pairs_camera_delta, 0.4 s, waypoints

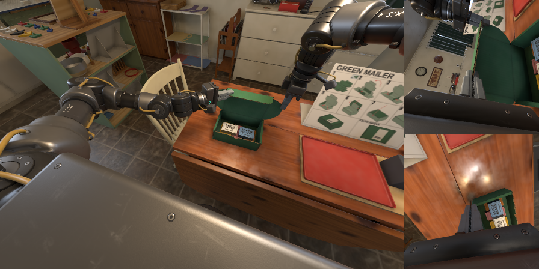R 338 -120 558, 2 59 81, -46 72 -52, 2. L 116 -170 558, 91 -30 30, -3 66 75, 2. Base. Head 20 55. Camera 1317, 0 -58 -81

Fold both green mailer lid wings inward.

R: position x=+0 y=+0 z=+0 rotation rx=-0.2 ry=-0.3 rz=+0.3 grip=-2 | L: position x=-1 y=-5 z=-9 rotation rx=-14.7 ry=-3.5 rz=+3.3 grip=+38 | base forward=+0 left=+0 turn_left=+0.0
